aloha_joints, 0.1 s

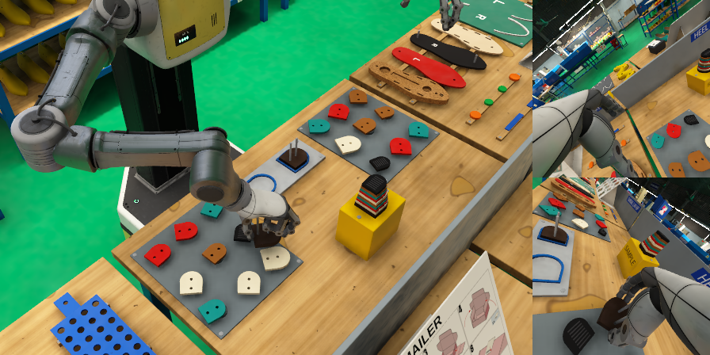R joints 58 71 -54 103 93 -54 -13, 672 -301 865, 1 0 -100, 60 80 0, 55, tips 12 13 134, 26 84 135, 7 85 135, -11 46 60. L joints 75 65 -36 114 72 -101 58, 645 261 1130, 0 0 -100, -100 0 0, 104, tips 9 10 133, 26 -112 135, 7 -113 135, -11 -44 71. Torso joints 602. Base. Camera 1171 -839 1837, -46 49 -74, 73 68 0
[1.314, 1.126, -0.623, 1.992, 1.258, -1.759, 1.017, 1.00, 0.009, 0.010, 0.133, 0.026, -0.112, 0.135, 0.007, -0.113, 0.135, -0.011, -0.044, 0.071, 1.012, 1.241, -0.946, 1.799, 1.632, -0.945, -0.218, 0.53, 0.012, 0.013, 0.134, 0.026, 0.084, 0.135, 0.007, 0.085, 0.135, -0.011, 0.046, 0.060, 0.602, 0.000, 0.000, 0.000]

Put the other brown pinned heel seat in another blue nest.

[1.310, 1.126, -0.624, 1.995, 1.255, -1.757, 1.018, 1.00, 0.009, 0.010, 0.133, 0.026, -0.112, 0.135, 0.007, -0.113, 0.135, -0.011, -0.044, 0.071, 1.013, 1.248, -0.938, 1.878, 1.726, -0.975, -0.347, 0.39, 0.013, 0.035, 0.131, 0.025, 0.074, 0.134, 0.007, 0.073, 0.132, -0.011, 0.046, 0.060, 0.604, 0.000, 0.000, 0.000]
